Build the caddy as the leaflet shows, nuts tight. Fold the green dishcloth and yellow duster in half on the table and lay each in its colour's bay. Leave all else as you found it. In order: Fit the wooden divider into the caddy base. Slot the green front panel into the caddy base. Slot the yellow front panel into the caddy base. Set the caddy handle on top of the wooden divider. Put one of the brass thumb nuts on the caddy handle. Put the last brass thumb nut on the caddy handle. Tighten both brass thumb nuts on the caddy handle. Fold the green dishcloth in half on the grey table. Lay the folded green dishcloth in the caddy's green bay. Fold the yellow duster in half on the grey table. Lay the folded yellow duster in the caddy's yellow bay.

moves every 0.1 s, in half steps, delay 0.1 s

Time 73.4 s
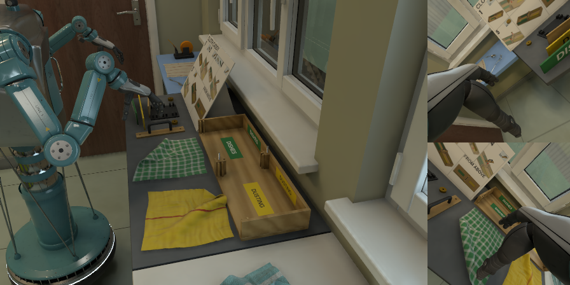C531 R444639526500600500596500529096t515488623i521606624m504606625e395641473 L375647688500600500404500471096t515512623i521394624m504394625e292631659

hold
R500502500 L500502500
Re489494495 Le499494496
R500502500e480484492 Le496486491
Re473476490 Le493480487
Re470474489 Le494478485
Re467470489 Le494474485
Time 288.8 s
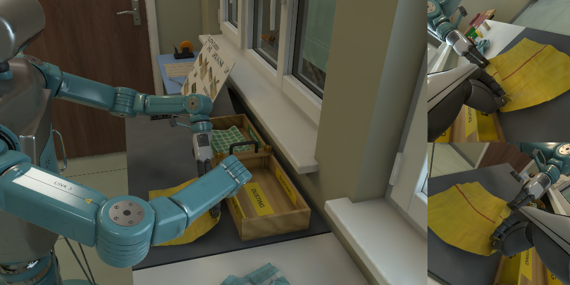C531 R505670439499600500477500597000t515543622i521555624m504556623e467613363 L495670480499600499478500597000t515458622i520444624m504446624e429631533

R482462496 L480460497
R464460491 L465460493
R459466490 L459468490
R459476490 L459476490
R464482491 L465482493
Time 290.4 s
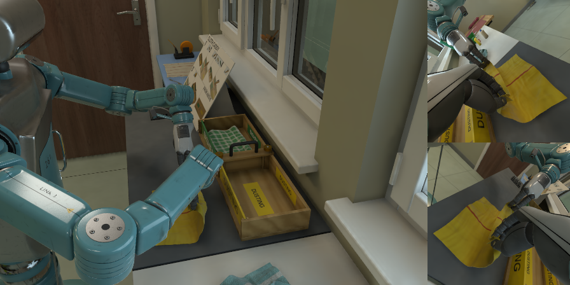C531 R488662436500600500480500598000t515543622i521555624m504556623e462609350 L479662477500600500479500598000t515458622i520444624m504446624e422634541

R435534492500504500500 L441532493
R440536491 L444536494
R446536490 L447538491
R454536491 L455538493501502502500
R464536494 L464536494
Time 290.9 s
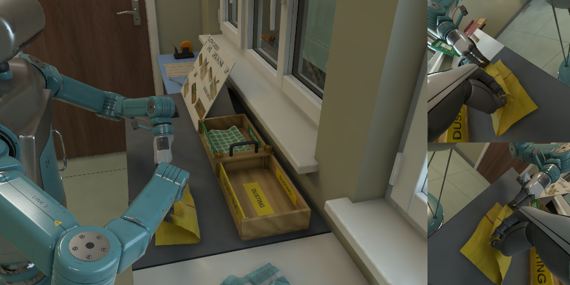C531 R472671433500600500483500598000t515543622i521555624m504556623e456612343 L464671475500600500482500598000t515458622i520444624m504446624e412641546

R475536496 L475534496
R483532497 L483532497
R489528498 L489528498
R492526499 L490526500498500501500i500508498
R497520495504500502500 L495518503494500499500t501492498i500507498
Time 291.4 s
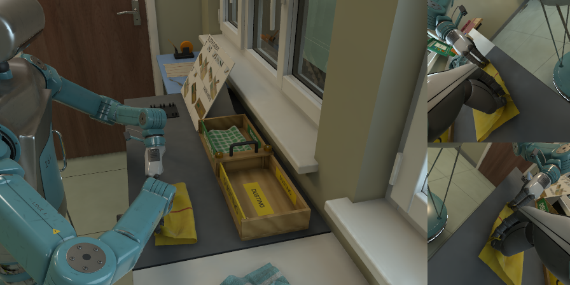C531 R465680432500600500483500598000t515543622i521555624m504556623e454616342 L457680474500600500483500598000t515458622i520444624m504446624e405645547

R500512493511500502500 L497512507489500498500t501493498
R502504489514500502500t501504499i499496499m500500501 L499504508486500498500t501496498i500504498m501500500
R502502489514500502500t500495501i500502500m500503501 L498504511486500498500t500503501i500499500m500497501
R503502490511500502500t500489502i500506501m500506501 L500502510490500497500t500510502i500494501m500493502
R503500493t500490502i500506501m500505501e496494491 L499500508493500497500i500495501m500495501
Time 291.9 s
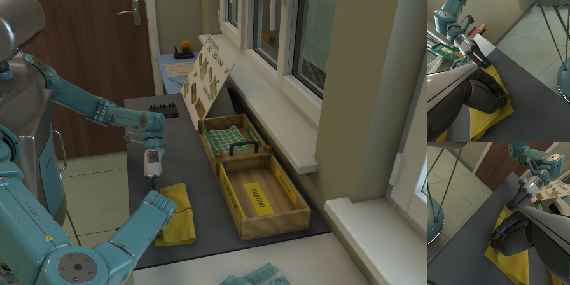C531 R465682430498600509483491598000t515542622i521556624m504557624e450617338 L457682475501600491483509598000t515458622i521444625m504444624e401646549

R503498493503500500500t500489502i500508502m500506501 L499500508t500513501i500492500m500492500
R503500493i500504501m500503501 L499500508t500507501i500498500m500498500
R500502493t500489501i500505500m500506500 L499500506t500513501i500494500m500494500
R500502493t500492501i500501500m500501500 L497502507t500510501i500498500m500498500
R501502492t500486501i500506500m500506500 L499502508t500515500i500494500m500494500
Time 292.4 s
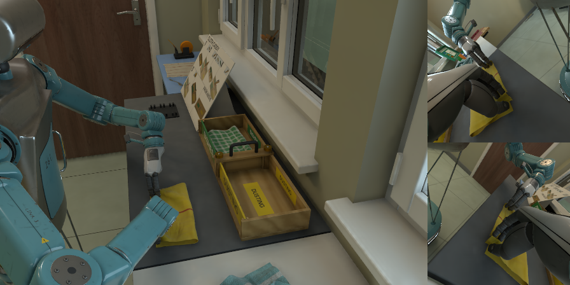C531 R465682429498599512483488598018t515531624i521565626m504565625e449616336 L456682477502599488483512598018t515469624i521436625m504436625e399646551

R501502492t500489500i500502500m500502500 L500500510t500512501i500498500m500498500
R501502492t500484500i500506500m500506500 L499500508t500516500i500493500m500494500
R501498492t500486500 L500498507t500514500i500495500m500495500
R502484496500502500500t500492500m500504500 L501484504500496500500
R506468501497508500500t500498500m500501500 L506468501501492502500t500505500i500499500m500499500
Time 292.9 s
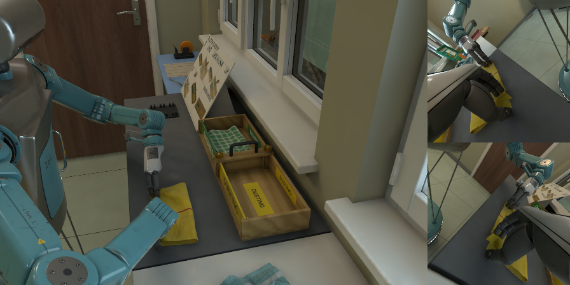C531 R465682427498599512483488598040t515517624i521571626m504571625e448616335 L456682479502599488483512598040t515484624i521428625m504429625e398646552

R512462506494524499500t500506500 L513462498504476502500t500494501
R521468512493542500500t500507501 L525468494507458503500t500491501
R529474516491556501500t500506500 L533474494510444503500t500491500
R534478520491564501500 L537476493508436504500t500495500
R534484520491570501500 L538484495508430504500
